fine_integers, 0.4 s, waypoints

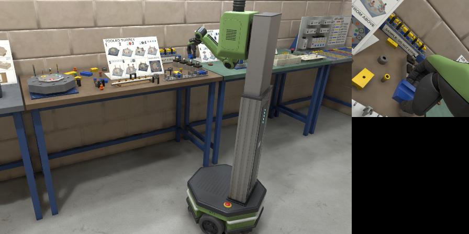R 492 -361 1018, 3 -20 -98, 83 -54 14, 34, tips 15 22 124, 24 71 125, 7 72 125, -10 43 56. Base. Camera -471 1572 1472, 45 -80 -41, -87 -50 3
49188,-36056,101780,25942,13921,-1035,3408,1504,2223,12414,2401,7110,12520,657,7153,12518,-1013,4321,5554,0,0,0

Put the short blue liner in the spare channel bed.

46476,-32718,94425,26878,14766,-1342,1912,1715,5018,11521,2235,5553,12120,612,5773,11971,-1010,4276,5593,0,0,-2
